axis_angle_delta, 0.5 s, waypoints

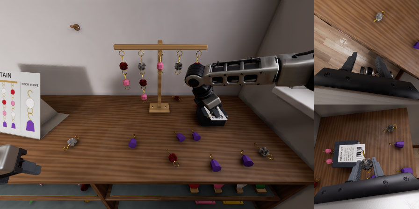R 430 -394 918, -7 -57 -82, -99 13 0, 31. L 376 240 930, 34 0 -94, 0 -100 0, 56. Base. Head -19 35. Camera 123 -29 1247, 77 -27 -58, -33 -94 0

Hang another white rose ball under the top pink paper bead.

right position: 6.6 8.9 3.8; rotation: -0.50 -0.10 0.86 43.1; gripper: 2.8
left position: 0.0 0.0 0.0; rotation: -0.91 -0.37 -0.20 0.1
base: 0.0 0.0 0.0
